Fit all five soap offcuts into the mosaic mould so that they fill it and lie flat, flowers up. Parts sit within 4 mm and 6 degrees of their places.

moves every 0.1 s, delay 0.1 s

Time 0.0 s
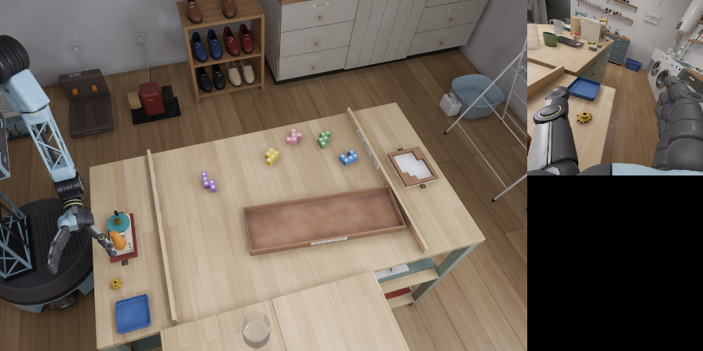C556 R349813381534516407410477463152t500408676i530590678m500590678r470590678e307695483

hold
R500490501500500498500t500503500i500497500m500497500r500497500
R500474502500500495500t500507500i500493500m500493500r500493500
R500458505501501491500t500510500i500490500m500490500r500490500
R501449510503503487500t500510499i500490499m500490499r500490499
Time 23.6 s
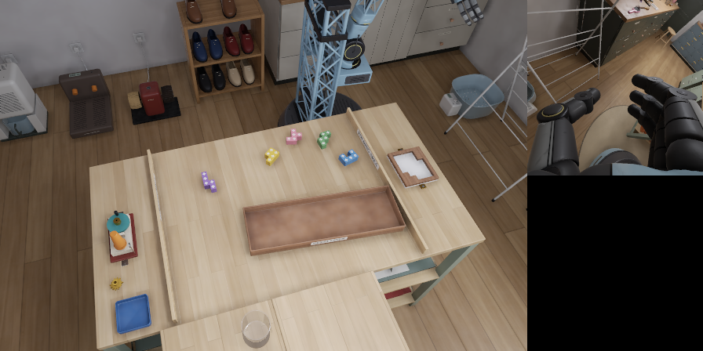C556 R777812709549557434446460426050t500462676i530536678m500536678r470536678e651725706

B500500455
R501501499 B500500450
R500501499 B500500445
B500500441
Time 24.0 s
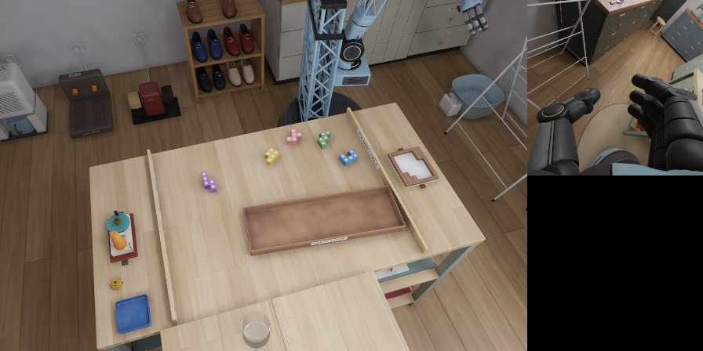C556 R777812686540557428437460433050t500462676i530536678m500536678r470536678e652725700

B500500436
R500501499 B500500432
B500500428
B500500425
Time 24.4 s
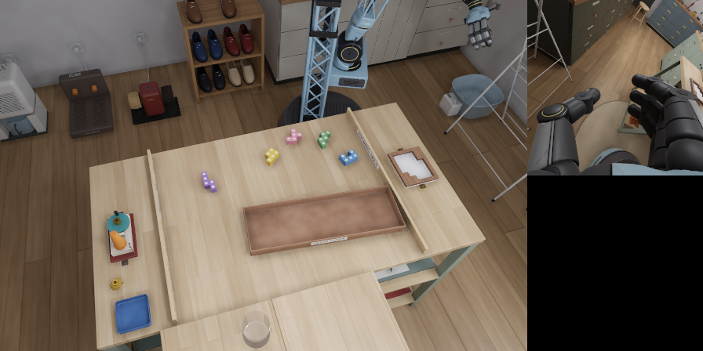C556 R773812655527557422426460445050t500462676i530536678m500536678r470536678e651725691

B500500422
B500500419
B501500417
B500500415
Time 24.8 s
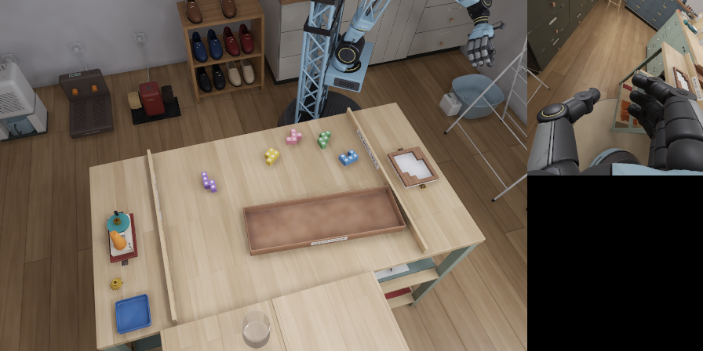C556 R760812619509557418416460463050t500462676i530536678m500536678r470536678e650725681

B500500414
R499501500 B500500412
B501500411
B500500411
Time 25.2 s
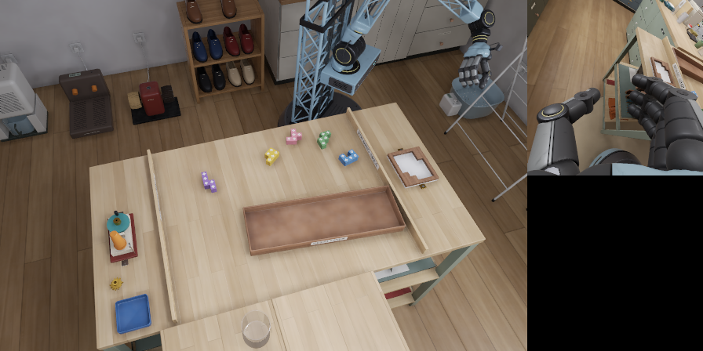C556 R737812583490557419410460484050t500462676i530536678m500536678r470536678e645725670

B500500411
B500500412
B500500413
B500500414
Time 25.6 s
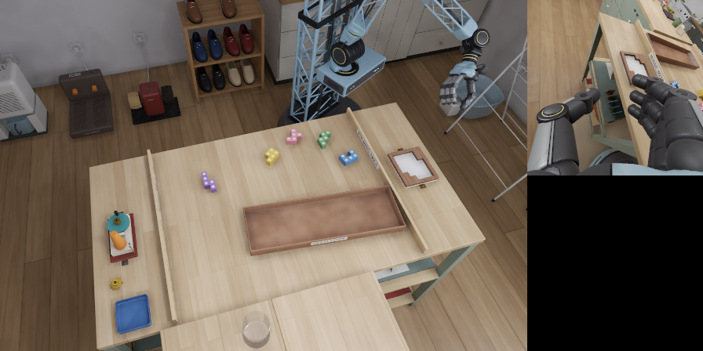C556 R706813554470557424408461506050t500462676i530536678m500536678r470536678e637725661

B500500415
B500500417
B500500420
B500500423
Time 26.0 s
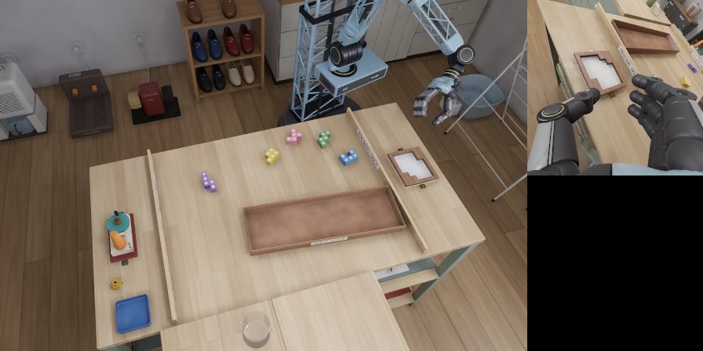C556 R670813534453557433412461527050t500462675i530536678m500536678r470536678e628725654

B500500426
B500500430
B500500433
B500500437
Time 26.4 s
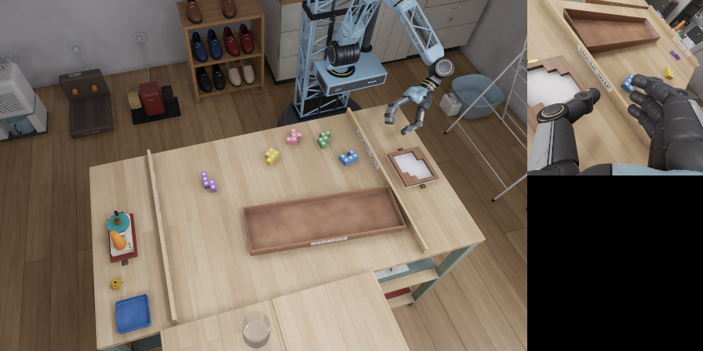C556 R636812524441557443420461545050t500462676i530536678m500536678r470536678e619725649

B500500442
R501501500 B500500447
B500500452
B500500456
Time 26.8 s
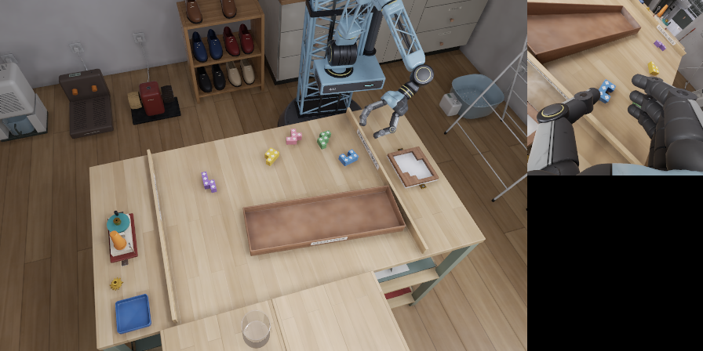C556 R608812520432557454428461557050t500462676i530536678m500536678r470536678e611725647

B500500462
B500500467
R501501500 B500500474
B501500479
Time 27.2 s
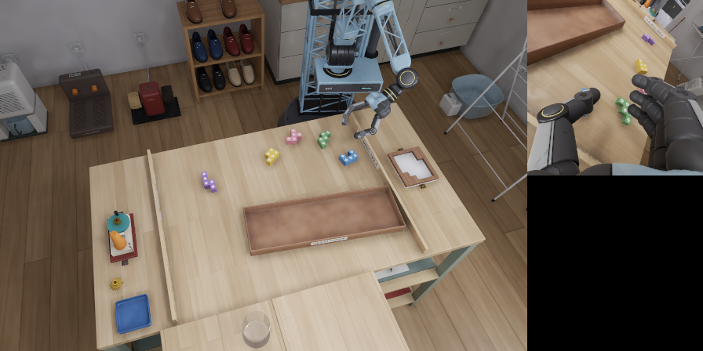C556 R590812521428557461434461564050t500462676i530536678m500536678r470536678e606725646

B501500485
R501501500 B500500491
hold
hold
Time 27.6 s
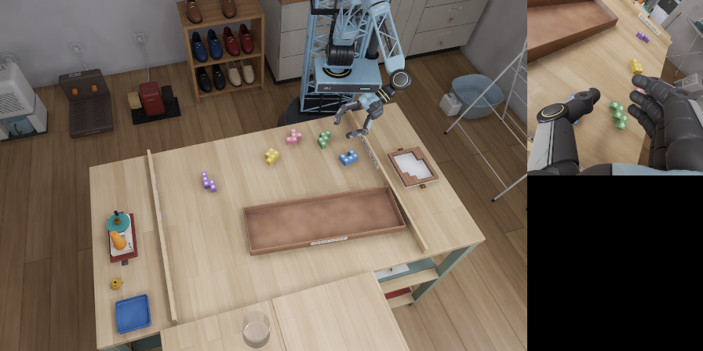C556 R584812521426557464436461566050t500462676i530536678m500536678r470536678e604725646

hold
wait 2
R500499500
R500494500e500492502
R500487500e500485502
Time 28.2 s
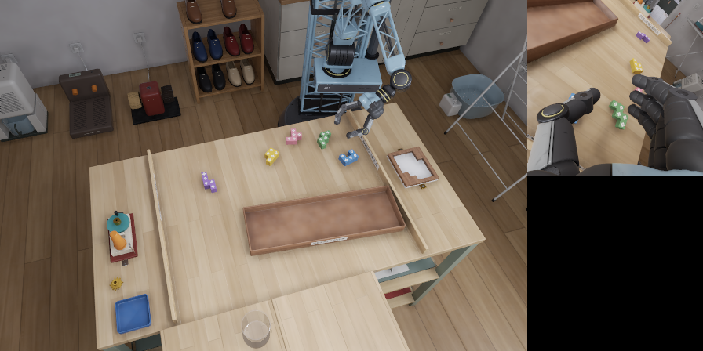C556 R584812521426557463436460566050t500462676i530536678m500536678r470536678e604725646

R500481500e500478502
R500477500e500477503
R500472500e500476505
R500474500e500477504
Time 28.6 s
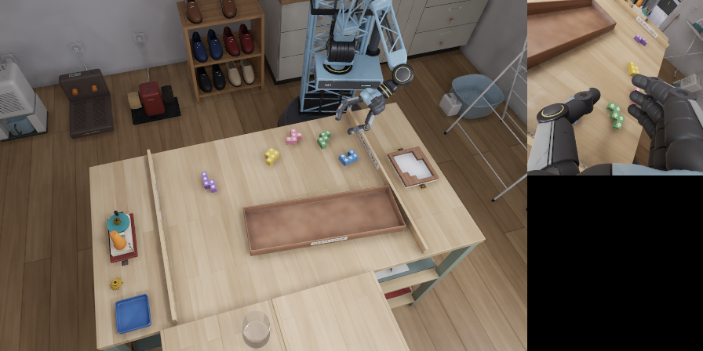C556 R585805521426557463436461566050t500462676i530536678m500536678r470536678e604718646

R500477500e500477503
R500479500e500477502
R499480500e500477502
R500480500e500477502
